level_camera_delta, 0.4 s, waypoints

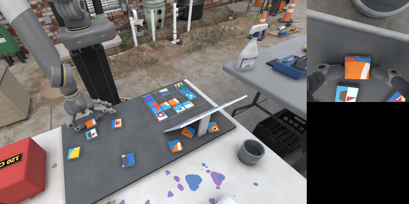R -354 564 480, 3 100 3, 80 -4 60, 50, tips 0 -37 159, 30 124 157, 0 36 161, -30 124 157. Base. Camera 590, -6 69 73, 100 8 0

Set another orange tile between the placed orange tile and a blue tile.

R500500500500500500491t500505499i500500500m500495499r500499500 B500500500
